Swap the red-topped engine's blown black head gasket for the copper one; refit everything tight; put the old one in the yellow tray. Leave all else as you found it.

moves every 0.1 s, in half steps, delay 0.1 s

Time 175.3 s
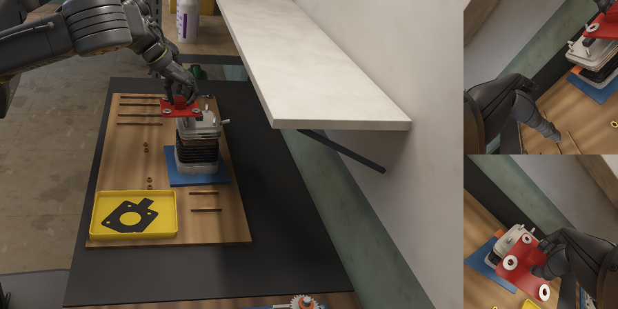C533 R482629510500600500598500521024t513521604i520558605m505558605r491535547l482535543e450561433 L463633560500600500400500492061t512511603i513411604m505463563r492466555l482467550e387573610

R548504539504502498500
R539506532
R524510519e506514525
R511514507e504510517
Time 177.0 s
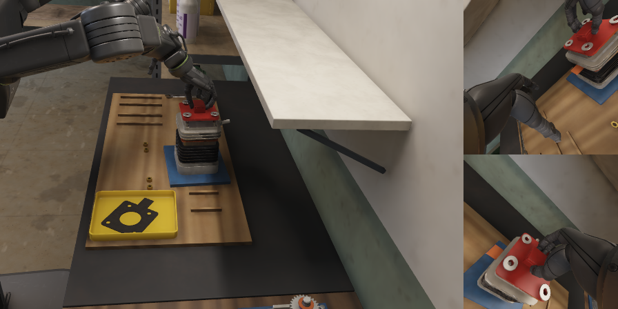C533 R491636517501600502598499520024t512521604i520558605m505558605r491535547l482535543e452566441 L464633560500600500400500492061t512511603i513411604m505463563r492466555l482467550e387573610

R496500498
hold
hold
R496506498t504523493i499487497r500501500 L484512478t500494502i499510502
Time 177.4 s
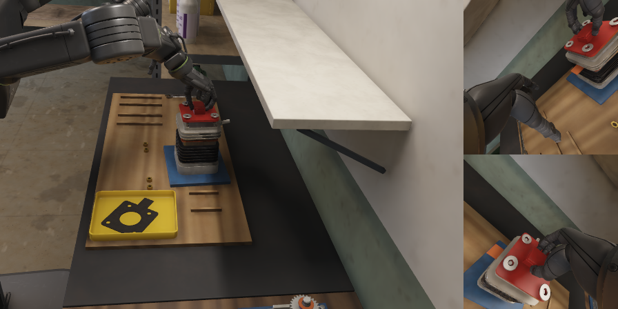C533 R491636517501600502598499520024t512521604i520558605m505558605r491535547l482535543e452567441 L464633560500600500400500492061t512511603i513411604m505463563r492466555l482467550e387573610

R496516498 L470528457t500489502i499516502
R496518498 L457546431t500489501i500515501
R498514498 L450558419t500489500i500511500
R498510498 L450572415t500491499i500510499
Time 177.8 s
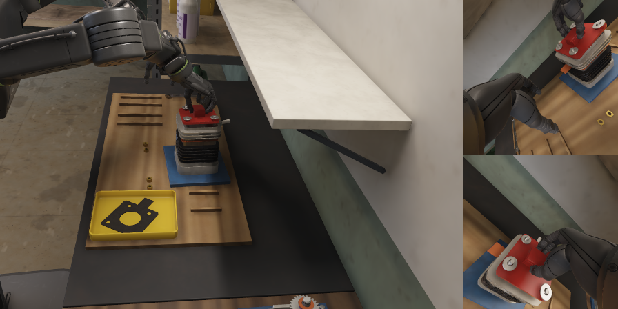C533 R491639517501600502598499520024t513521604i520558606m505558605r491536547l482535543e453568441 L457640550500600500400500492040t512498605i513428606m505463563r492466555l482467550e392575608

R498508498 L458584417t500490500i500511500e574534461
L471596429t500489500i500505500e577544454
R496502498t503518495i499490497m499491497 L482604440t500489500i500505500
Rt501506499i500497499m500497499 L493612451t500498500i500502500
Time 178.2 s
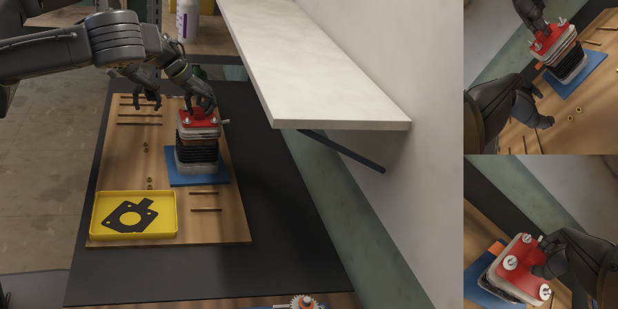C533 R491641517501600502598499520024t513521604i521558606m505558605r491536547l482535543e453569441 L452657537500600500400500492023t512486605i513437605m505463562r492466555l482467550e406583601

Rt500499500i500501500m500501500 L500610460t501495499i501511498m500500499r500500499l500500499
Rt500499500i500501500m500501500 L501592470t500499500i500502500m500500499r500499500l501500500e538564462
R498500500t500498500i500502500m500501500 L502568480t500496499i500503499m500499500r500499500l501500500e525544472
Rt500498500i500502500m500502500 L501538488t501485497i502512497m500500499r500500499l500500499e514528481
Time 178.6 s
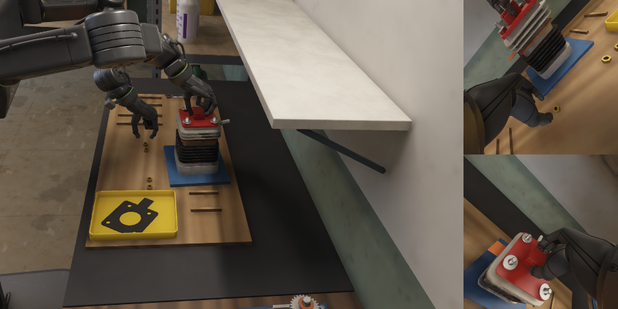C533 R490641517501600502598499520029t513519605i521560606m505560605r491536547l482535543e453569441 L452675531500600500400500492017t513483604i513442605m505463562r492466555l483467550e413595594

Rt500494500i499506500m500506500r500499501l500500501 Lt500499500i500500501m500500501r500501500l499500500
Rt500491500i499509500m500510500r500499504l500499503 Lt500493499i500505499m500500499r500500499l500500499
Rt500493500m500507500r500499503l500499502 Lt499506502i498491502m500500501r500500501l500500501
Ri500503500m500503500r500499506l501499504
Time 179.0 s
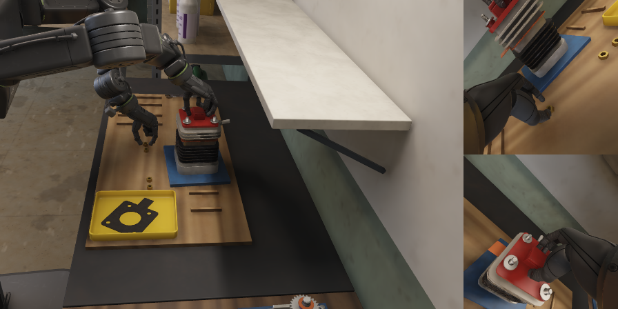C533 R490641517501600502598499520046t512510605i520569606m505569605r492535550l482534546e453569441 L452677530500600500400500492011t513478604i513445605m505463562r492466555l482467550e414597593

Rr500499504 L498498500t500505501
Rr500499504l501499503
Rr500500502l500499502 Li500499500
L498498502
Rl500500501
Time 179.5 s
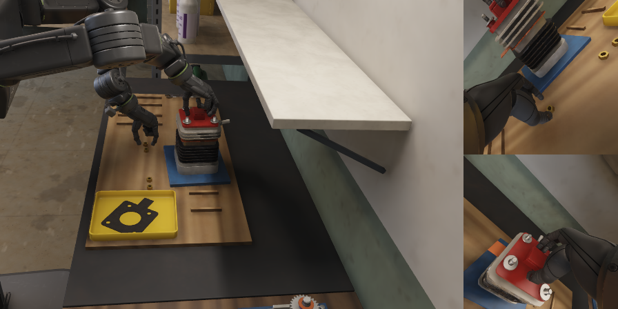C533 R491641517501600502598499520046t512510605i520568606m505569605r492534555l482532549e453569441 L452677530500600500400500492016t513481605i512440606m505463562r492466556l482467550e414597593

hold
hold
R496478498 L500512502500496500500t500499500i500502500
R497456494 L501526506500492500500t500494499i501506499m500500499r500500499l501500499
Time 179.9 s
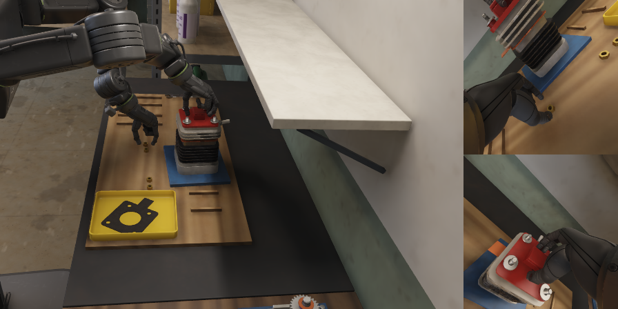C533 R490640517501600502598499520046t512510605i520568606m505569605r492534555l482533550e453569441 L452677531500600500400500491016t513481605i513441606m505463562r492466556l482467550e414597593

R495448473500498500500e489468473 L501532506500492500500t500498500i500502500m500501500r499500500l501500500
R489458449498496500500 L500528502t500498500i500503500m500500501r500500501
R486476418498494502500 L498518498t500497500i500504500m500500501r500500501
R484488398498492502500 Lt500496500i500505500
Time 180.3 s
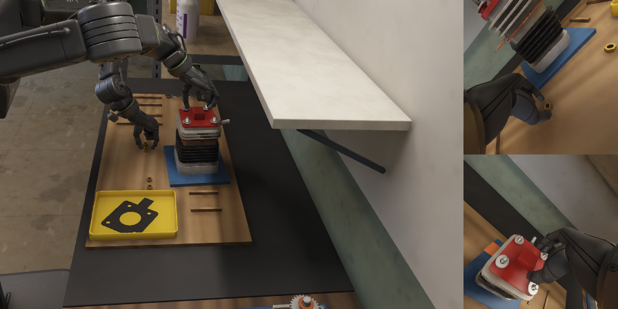C533 R489633509501600502598499522046t512510605i520568606m505569605r492534555l482533550e451564432 L453683532500600500401500488010t513477604i513445605m505464563r492466556l482467550e414601593

R483496388498490502500e477498391 Lt500496500i500505500
R481500386498490502500e469500388 L496502498502500500500t500496500i501506500
R481502386498490502500e463506392 Lt500496500i501507499
R481502386498492502500e455512391 L496502500t500496500i501508499
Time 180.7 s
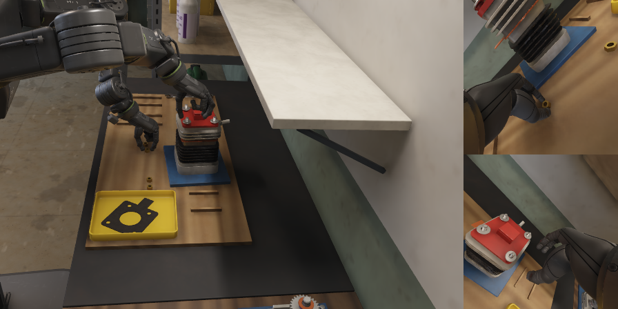C533 R487632489500600501596499528046t512510605i520568606m505569605r492534555l482533550e445563412 L453682531500600500401500487004t513473604i513448606m505464563r492466556l482467550e414601592

R481502392498492500500e451524392 Lt500499500i501505499
R482500400498492500500e450540398 L496500500t500495498i501509497m500500499r500500499l500500499
R486500420498492502500 L496492500t501490496i502513495m500500497r500500497l500500498
R490500445 L496480500t501487495i502513495
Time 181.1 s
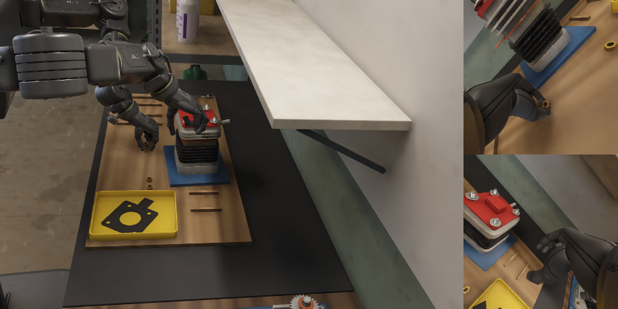C533 R484632470500600500594499533046t512510605i520568606m505569605r492534555l482533550e436569393 L453682531500600500401500487003t513473604i513451605m505463562r492466555l482467549e414601593

R493500471 L498470502t501486496i502511496m500500497l501500498
L498470502t501487496m500500497r500500498l501500498e500480502
L498480502t501488496r500500498e502482500
Lm500500497r500500498l500500498
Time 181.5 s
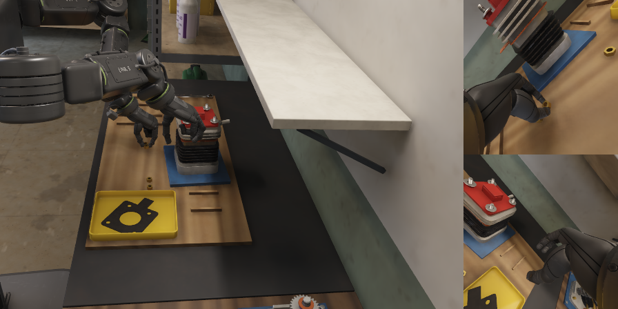C533 R483633467500600500594500534046t512510605i520568606m505569605r492534555l482533550e434571390 L453678531500600500401500488003t513472604i513451605m505463558r492466552l483467547e414598593

hold
Lm500500497r500500498l500500498
hold
hold
Lt502488496m500499498r500499498l500499499
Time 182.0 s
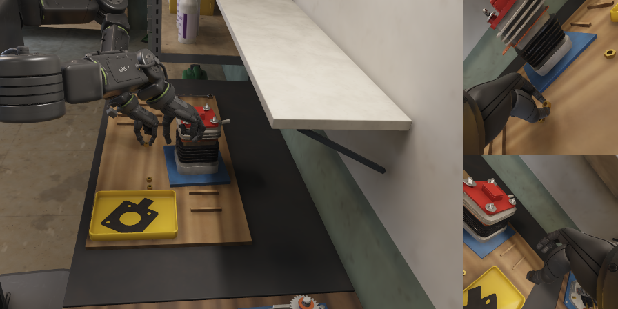C533 R483633467500600500594500534046t512510605i520568606m505569605r492534555l482533550e434571390 L453677531500600500401500487003t513472604i513451605m506463555r492467550l482467545e414597593

hold
R498498502
hold
R498498502
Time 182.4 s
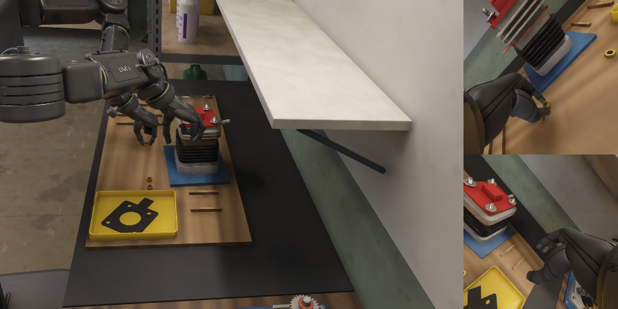C533 R483633467500600500594500534046t512510605i520568606m505569605r492534555l482533550e434570390 L453677531500600500401500488003t513472604i513451605m506462553r492466548l482466544e414597593

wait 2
Ri499501500m500499500
Rt500495501i498506501m499491498
Rt500488500i496514500m499475483
Rt500483499i495517498m500471467
Rt500485498i495514497m501480463
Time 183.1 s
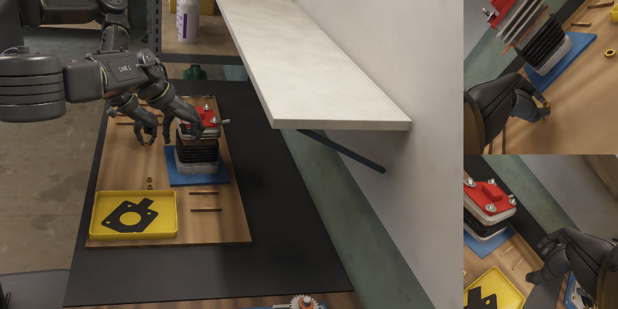C533 R483633467500600500594500534050t512502605i517579606m504550595r492534555l482533550e434570390 L453677531500600500401500487003t513472604i513451605m506462553r492466548l482466544e414597593

Rm501492476
Ri498503499
Rm500499496
Rm500500498
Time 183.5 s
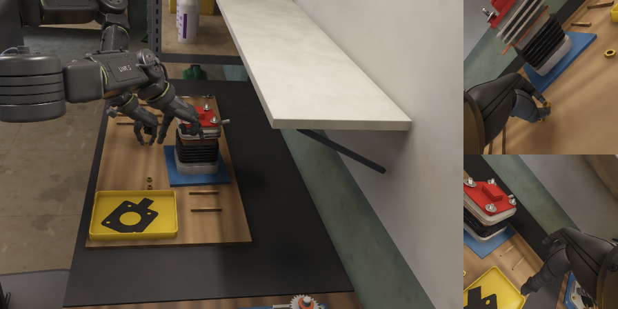C533 R483633467500600500594500534060t512490603i513589604m505536564r492534555l482533550e434570390 L453677531500600500401500487003t513472604i513451605m506462553r492466548l482466544e414597593

hold
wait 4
L500474500
L502448500
Re502498502 L506416503e491444513
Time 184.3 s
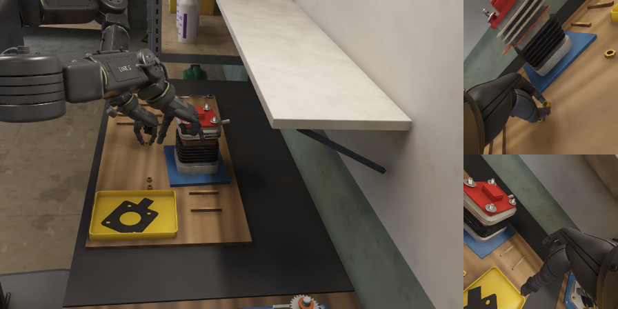C533 R483633467500600500594500534061t512490603i513589604m505537562r492534555l482533550e434570390 L453673531500600500401500487003t513472604i513451605m506462553r492466548l482466544e413595594

L506396503e487428513
L506382503r500499499l500499499e483422510
L506380501e479424512
L508380501e477424506
